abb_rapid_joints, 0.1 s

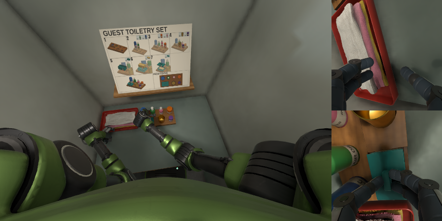R joints -51 17 74 -39 -63 -125, 488 152 870, 12 -5 -99, -99 -7 -11, 8, tips 0 -13 146, 12 11 146, -12 13 146. L joints 43 -11 113 -7 -106 -61, 361 417 893, 51 -15 -85, -82 23 -53, 43, tips 0 31 146, 12 -29 146, -12 -30 147. Torso joints 722. Base. Head 0 60. Camera 99 2 1711, 50 0 -87, 0 -100 0
T_ROB_R: MoveAbsJ [-50.7,17.1,73.9,-39.0,-63.1,-124.9], vmax, fine, tool0;
T_ROB_R: g_MoveTo 7.6;
T_ROB_R: Set_thumb [0.0,-12.5,146.0];
T_ROB_R: Set_index [11.5,11.2,145.8];
T_ROB_R: Set_middle [-11.5,13.1,146.0];
T_ROB_L: MoveAbsJ [43.4,-11.1,112.9,-7.2,-105.7,-61.1], vmax, fine, tool0;
T_ROB_L: g_MoveTo 43.5;
T_ROB_L: Set_thumb [0.0,31.1,145.7];
T_ROB_L: Set_index [11.5,-29.3,146.3];
T_ROB_L: Set_middle [-11.5,-29.5,146.6];
Set_torso [721.9];
Set_base [0.0,0.0,0.0];
Set_head [0.1,60.2];

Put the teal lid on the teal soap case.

T_ROB_R: MoveAbsJ [-50.9,17.0,74.2,-39.7,-63.3,-124.5], vmax, fine, tool0;
T_ROB_R: g_MoveTo 0.0;
T_ROB_R: Set_thumb [0.0,-2.0,141.8];
T_ROB_R: Set_index [11.5,3.6,142.6];
T_ROB_R: Set_middle [-11.5,3.2,141.9];
T_ROB_L: g_MoveTo 43.7;
T_ROB_L: Set_thumb [0.0,31.6,145.7];
T_ROB_L: Set_index [11.5,-29.1,146.2];
T_ROB_L: Set_middle [-11.5,-30.1,146.5];
Set_base [0.1,-0.1,0.0];
Set_head [0.2,60.2];
